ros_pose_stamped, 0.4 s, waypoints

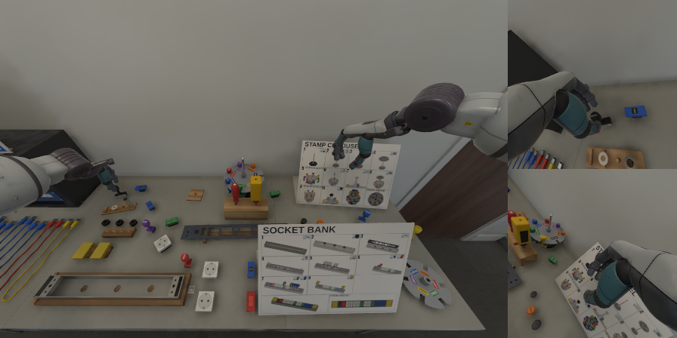R 658 -325 1084, -1 1 -100, 90 43 0, 35, tips 21 30 153, 34 86 155, 9 86 154. L 738 664 869, 1 0 -100, -82 -57 -1, 33, tips 21 -32 153, 33 -86 155, 9 -85 154. Base. Head 0 42. Camera 196 0 1457, 74 0 -67, 0 -100 0
right_pose: {position: {x: 0.6585, y: -0.3247, z: 1.0839}, orientation: {x: -0.534, y: -0.845, z: 0.000, w: 0.005}}
right_gripper: {position: 0.0354}
right_thumb: {thumb_x: 0.0213, thumb_y: 0.0300, thumb_z: 0.1533}
right_index: {index_x: 0.0339, index_y: 0.0859, index_z: 0.1545}
right_middle: {middle_x: 0.0087, middle_y: 0.0857, middle_z: 0.1542}
left_pose: {position: {x: 0.7382, y: 0.6635, z: 0.8689}, orientation: {x: -0.887, y: 0.462, z: -0.006, w: 0.003}}
left_gripper: {position: 0.0328}
left_thumb: {thumb_x: 0.0214, thumb_y: -0.0321, thumb_z: 0.1531}
left_index: {index_x: 0.0334, index_y: -0.0859, index_z: 0.1546}
left_middle: {middle_x: 0.0094, middle_y: -0.0846, middle_z: 0.1543}
base: {forward: 0.0000, left: 0.0000, turn_left: 0.000}
head: {pan: 0.000, tilt: 0.734}

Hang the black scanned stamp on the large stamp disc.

right_pose: {position: {x: 0.6582, y: -0.3245, z: 1.0840}, orientation: {x: -0.534, y: -0.845, z: 0.000, w: 0.005}}
right_gripper: {position: 0.0353}
right_thumb: {thumb_x: 0.0213, thumb_y: 0.0297, thumb_z: 0.1533}
right_index: {index_x: 0.0338, index_y: 0.0864, index_z: 0.1545}
right_middle: {middle_x: 0.0087, middle_y: 0.0856, middle_z: 0.1539}
left_pose: {position: {x: 0.7378, y: 0.6628, z: 0.8579}, orientation: {x: -0.887, y: 0.462, z: -0.007, w: 0.003}}
left_gripper: {position: 0.0322}
left_thumb: {thumb_x: 0.0213, thumb_y: -0.0324, thumb_z: 0.1531}
left_index: {index_x: 0.0334, index_y: -0.0843, index_z: 0.1544}
left_middle: {middle_x: 0.0094, middle_y: -0.0847, middle_z: 0.1543}
base: {forward: 0.0000, left: 0.0001, turn_left: 0.000}
